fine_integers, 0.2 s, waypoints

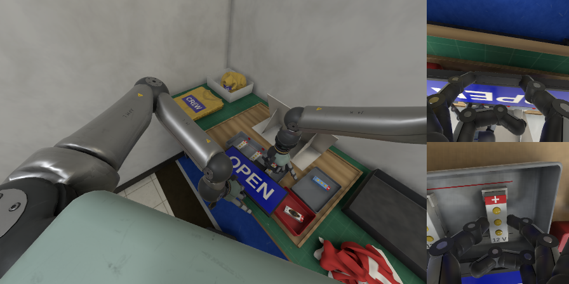R 522 -136 45, -4 -6 -100, -50 -86 7, 20, tips 0 -20 145, 23 104 128, 0 18 148, -23 -22 97. L 366 9 72, 43 -30 -85, 53 85 -3, 56, tips 0 37 145, 23 -104 128, 0 -36 148, -23 22 97. Base. Camera 135 31 663, 58 19 -80, 31 -95 0
52246,-13638,4464,29658,-8023,-310,1973,0,-1971,14470,2303,10413,12776,0,1773,14813,-2303,-2168,9736,36591,864,7221,7059,25146,-2450,5573,0,3726,14525,2303,-10397,12790,0,-3617,14792,-2303,2161,9749,0,0,0

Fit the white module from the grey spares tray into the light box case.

52315,-13640,3919,29666,-8021,-471,501,0,-1183,14212,2303,10534,12652,0,405,14318,-2303,-2165,9746,36573,869,7249,7052,25149,-2447,4113,0,3229,14466,2303,-10315,12849,100,-2669,14659,-2303,2133,9766,0,-2,-2
